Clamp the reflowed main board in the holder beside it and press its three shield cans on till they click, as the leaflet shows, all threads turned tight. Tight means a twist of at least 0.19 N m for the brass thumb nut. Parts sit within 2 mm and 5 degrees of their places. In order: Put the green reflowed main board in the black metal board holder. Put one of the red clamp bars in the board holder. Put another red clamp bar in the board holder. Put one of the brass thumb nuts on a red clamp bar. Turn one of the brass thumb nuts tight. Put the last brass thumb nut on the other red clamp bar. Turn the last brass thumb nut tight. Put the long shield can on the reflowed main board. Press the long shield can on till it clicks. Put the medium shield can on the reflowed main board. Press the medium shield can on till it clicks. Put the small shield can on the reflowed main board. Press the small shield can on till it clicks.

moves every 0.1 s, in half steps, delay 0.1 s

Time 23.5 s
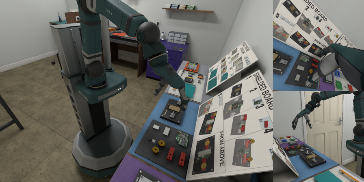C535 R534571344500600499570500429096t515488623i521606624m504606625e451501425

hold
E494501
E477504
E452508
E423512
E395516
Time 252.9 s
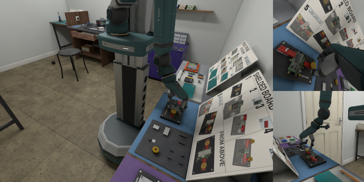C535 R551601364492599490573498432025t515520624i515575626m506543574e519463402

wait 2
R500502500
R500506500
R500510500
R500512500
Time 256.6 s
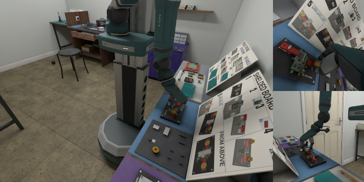C535 R551605364493599490573499431009t516528625i516560625m506544567e521467400

R496498495503506498500m500500497
R496498495504508495500
R496500495504508495500
R496500495504508495500m500501498
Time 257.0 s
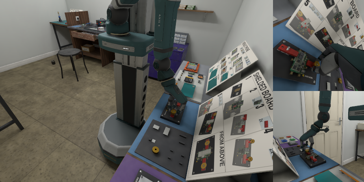C535 R551605364495600493569498428009t515527625i516560625m506544564e521467400

R496500495505508496500
R496500495505508496500
R495498496502508496500
R494498495502508496500
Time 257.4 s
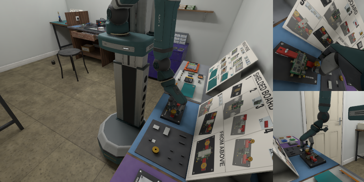C535 R551605364497600496565499424010t514528625i516560625m506545562e521467400

R494500495502508496500
R495500496504508495500
R496500498504508495500
R498500497505508496500
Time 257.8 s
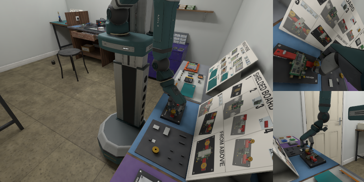C535 R551605364500600498560498420010t515527625i516560625m506545562e520467399

R496500498504508495500
R496500498502508496500
R496500498502508496500
R496500498504508495500
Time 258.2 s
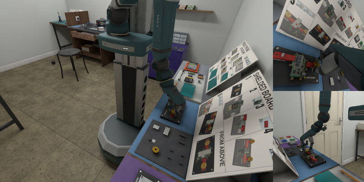C535 R551605364503600500557498418010t514528625i516560625m506545562e520467399

R496500498504508495500
R496500498502508496500
R496500498502508496500
R495500496504508495500t507535485
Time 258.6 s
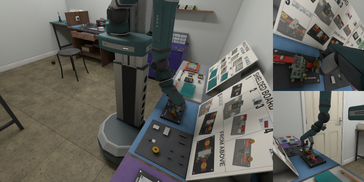C535 R551605364506600502552498415010t513528624i516560625m506545562e520467399

R495500496504508495500
R495500496502508496500
R496500498502506496500
hold
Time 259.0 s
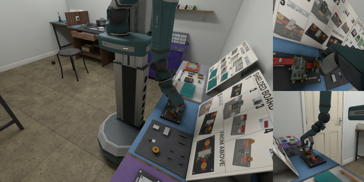C535 R551605364509600503547498412010t513528624i516560625m506545562e520467398

hold
R496500498502504499500
R495500496502506496500
R495500496502508496500t508534486
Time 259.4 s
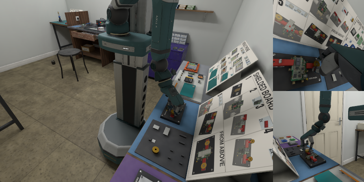C535 R551605364511599504545498411009t513528624i516560625m506545562e519467398

R495500496502508496500
R495500496504508495500
R496500498504508495500
R496500498501508494500t510534486
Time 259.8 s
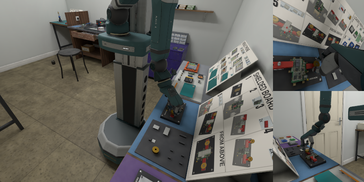C535 R551605364515599505540499408009t512528624i516560625m506545562e519467398

R495500496501508494500
R495500496502508496500
R496500498504508495500
R496500498502508493500
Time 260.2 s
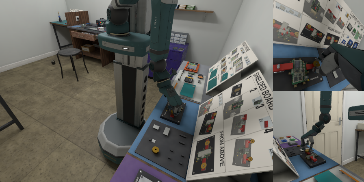C535 R550605364518598506535499407009t512528624i516560625m506545562e519468398

R496500498501508494500
R496500498502506496500t512535486i506469485
hold
R496500498500504497500
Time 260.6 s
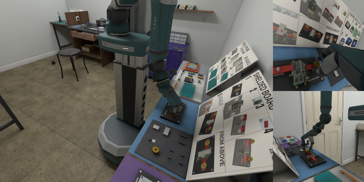C535 R550605364521597506532499405009t511528624i516560626m506545562e519468397

R496500498500504497500
hold
R496500498502504499500t514535485
R496500498500504497500
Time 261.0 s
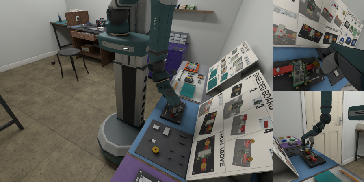C535 R550605364523597506530499405009t511528624i516560626m506545562e519468397

R496500498500504497500
hold
R496500498502504499500
R496500498500504497500
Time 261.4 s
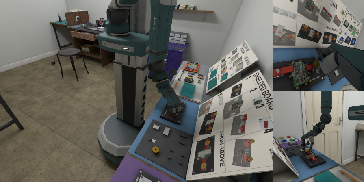C535 R550605364524597506529498404009t511529624i516560626m506545562e519468397

R496500498500504497500
Rt515535485i506469485
R495500496502504499500
R495500496500504497500
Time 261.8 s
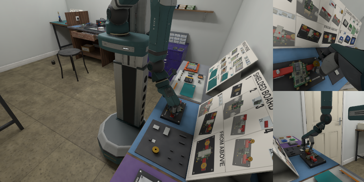C535 R550605364525597506527498404009t512529624i516560626m506545562e519469397

R496500498500504497500
R500500500500500500500
hold
Rt515535485i506470485
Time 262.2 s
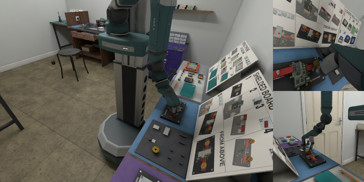C535 R550605364526596506527498404009t514528624i516561626m506545562e519469397

hold
hold
R500500500500500500500
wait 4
Rt508518495i502483494
Rt500499500i500499500
Rt500498500i500502500
Rt501496500i500504500
Rt502492499i500511499m500500502
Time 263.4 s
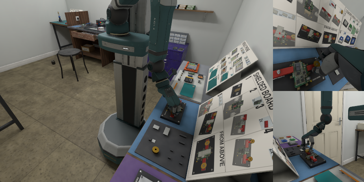C535 R551605364526596506527498404012t513526625i516563626m506545562e519469397

Rt502492500i500512499m500497504
Rt501496500i500507500m500499507
Rt500501500m500500506
Rt500502500i500499500m500500506
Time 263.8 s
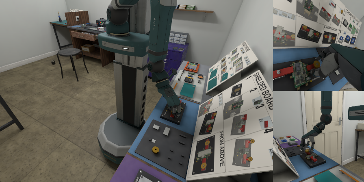C535 R551605364526596506527498404024t515519624i516574625m506543566e519469397

Rm500500505
Rm500500504
hold
hold
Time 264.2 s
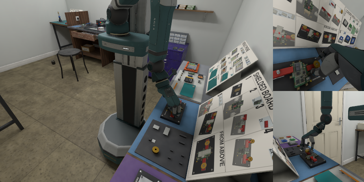C535 R550605364526596506527498404022t515521624i516573625m506543574e519469397

R500486500
R498472497
R489466483499498506500
R482470466497496510500
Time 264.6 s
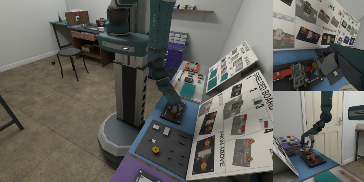C535 R550601362524597505528498404022t515521624i516573625m506543574e517464399

R476478453497496512500
R473490445497496512500i499499500
R468498442497498512500
R465502441496500511500
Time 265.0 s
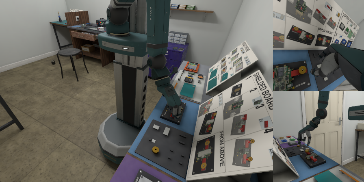C535 R544598352516599504530499405022t515521624i515573625m506543574e511463397

R463504443496500511500
R463504443497500510500
R463504443497500510500
R463504443495498509500
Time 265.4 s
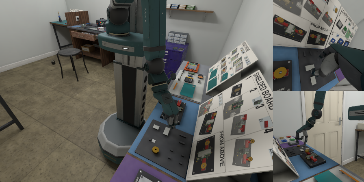C535 R536599339509600502531499405022t515521624i515572625m506543574e507465393

R464504444495498509500
R466504443497498510500
R467510444497498510500
R468514446498500507500
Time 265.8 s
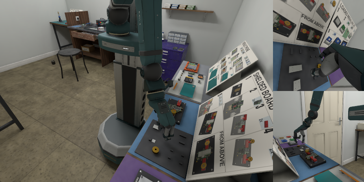C535 R529601327502600500532499405022t515521624i515572625m506543574e503468389

R474518457498502504500
R479518466498504501500
R486516478
R489510486
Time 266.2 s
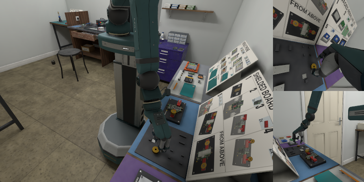C535 R525604320500600499531499405022t515521624i515572625m506543574e501473385

hold
hold
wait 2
R499502498
R498504497500502500500
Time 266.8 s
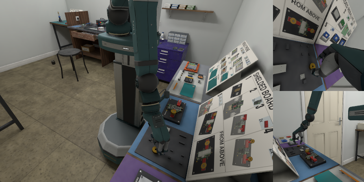C535 R524605319500600499530499405022t515521624i515572625m506543574e500474384

R496508498
R496510498
R496510498
R496510498
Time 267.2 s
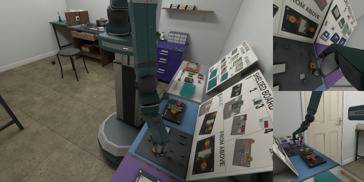C535 R524607319500600499530499404022t515521624i515572625m506543574e500476383

R496512498
R497512500
R500510500
R500510500
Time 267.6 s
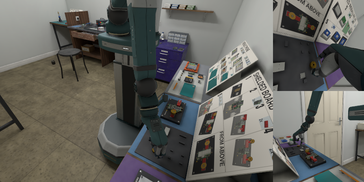C535 R523609318500600499529499404022t515521624i515572625m506543574e500478382

R500510500
R498510501
R500506500
R500504500
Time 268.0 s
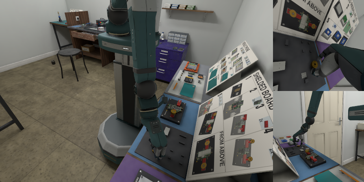C535 R523611318500600499529499404022t515521624i515572625m506543574e500479382

hold
hold
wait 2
R500500503t500502500i500498500
R501500504t500506499i501494499m500500498
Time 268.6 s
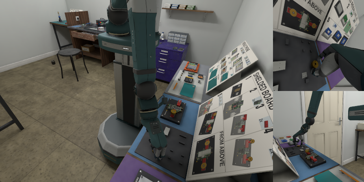C535 R523612318500600499529499404022t515521624i515572625m506543574e500480382

R504500505t501510498i502490498m500500497
R504500505t501510498i501490498m500500497
Rm500500497
Rt499494502i498506502m500500502
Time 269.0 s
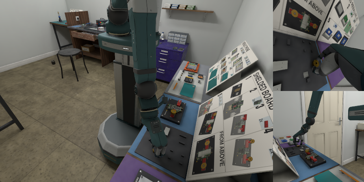C535 R524612319500600499530499404010t516529623i516564624m506543571e501479382

Rt499493502i499508502m500500502
Rt499493502i499508502
Rt500496500i500502500m500500502
Rt500498500
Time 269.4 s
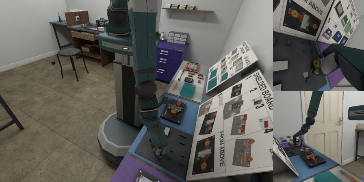C535 R524611319500600499530499404020t515522625i515571626m506543574e501479382

Ri500498499
R501500502
R504498502
hold
Rt500501500
hold
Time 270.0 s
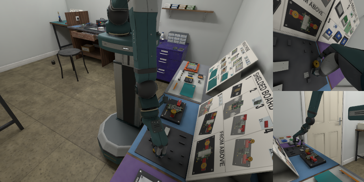C535 R524611319500600499530499405019t515522625i515570625m506543574e501479382

R500500500500500500500t500502500
Rt500506500i500496500
Rt500506500
Rt500506500i500496500
Rt500505500i500495500
Rt500505500
Rt500502499i500499499
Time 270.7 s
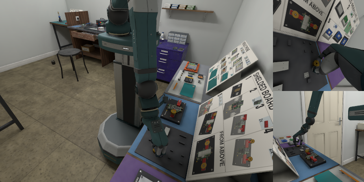C535 R524611320500600499530499405011t515529625i515566626m506543574e501479382

Rt501506498i501495498m500500499
Rt501509497i501491498m500500497
Rt501510497i502490498
Rm500500497
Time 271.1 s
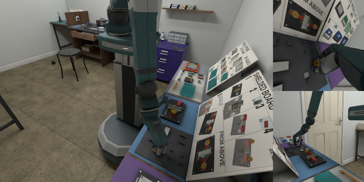C535 R524611319500600499530499405009t515530624i515565625m507543572e501479382

Rt500510497i501489497m500500497
Rm500500497
Rm500500497
R500498500
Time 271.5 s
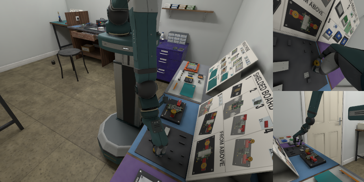C535 R524611319500600499530499405009t515531624i515565625m507543569e501479382

R500488500m500500497
R500476503
R505466514500498500500m500500497
R511462524500496500500
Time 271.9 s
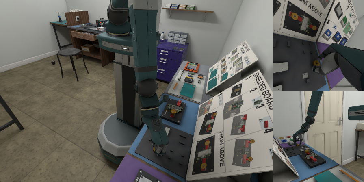C535 R524609320500600499530499405009t515531624i515565625m507543566e501477383

R517462532500494500500
R521466540500492500500m500501499
R523470543500492500500
R523472543500492500500
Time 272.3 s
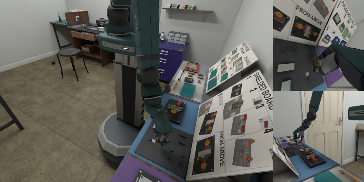C535 R528600327500600498534499406009t515531624i515565625m507544564e503467389

R527482545500492500500
R529492548502490499500
R529496548502490499500
R532498548500490500500
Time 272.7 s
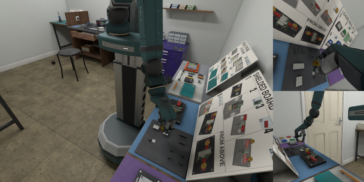C535 R533597335500600498539498408009t515531624i515565625m507544563e505464393

R532498548500490500500
R532496548500490500500
R531496550501488502500
R531494550501488502500
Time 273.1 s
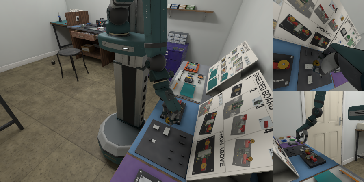C535 R539597345500600498546498411009t515531624i515565625m507544563e509462397

R531494550500488500500
R532496551502488499500
R532498551502488499500
R532496551502488499500
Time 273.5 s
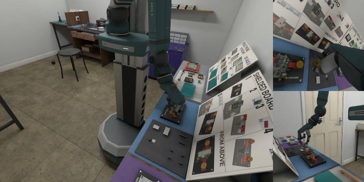C535 R546596357500600499555499416009t515531624i515565625m507544563e514459402

R532498548500488500500
R531502550500488500500
R529504551500488500500
R530504552500488500500
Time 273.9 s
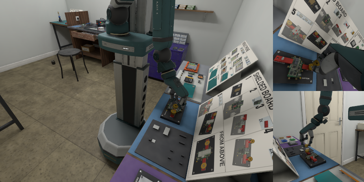C535 R552596366500600499561499421009t515531624i515565625m507544563e517458405

R532504551500486500500
R532506551500486500500
R529506551502486499500
R529504548502488499500
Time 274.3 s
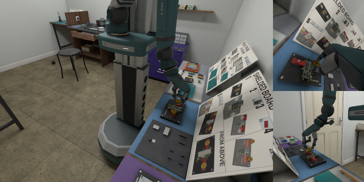C535 R559597377500600499570499428009t515531624i515565625m507544563e523459410

R525508542500490500500
R519514531500492500500
R512514521500494500500
R507510515
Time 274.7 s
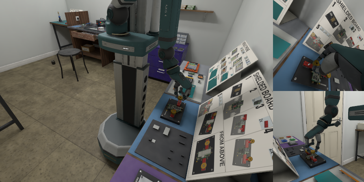C535 R563599384501600499574499433009t515531624i515565625m507544563e527460412

R503504508
Rt500509498i502489497m500501499
R501500502500500500500
hold
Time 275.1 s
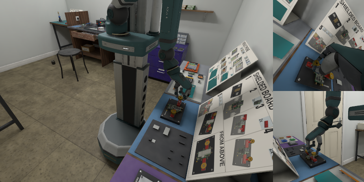C535 R564600386501600499575499434010t515530624i515565625m507545563e528461412

hold
hold
R500500500
R501502502
R502502503
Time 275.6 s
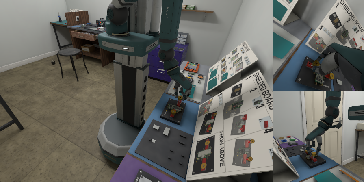C535 R564600386501600499575499434010t515530624i515565625m507545562e528461412

R502502503500498500500
R501502502
R501502502
R501502502
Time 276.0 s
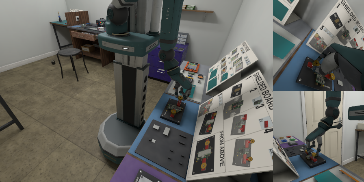C535 R564601387501600499576499435010t515530624i515565625m507545562e529461412

hold
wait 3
R500500500
R500502500
R500504500
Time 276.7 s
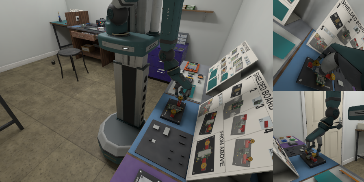C535 R564601387501600499576499435010t515530624i515565625m507545562e529462412

hold
R498504501
R500500500
hold
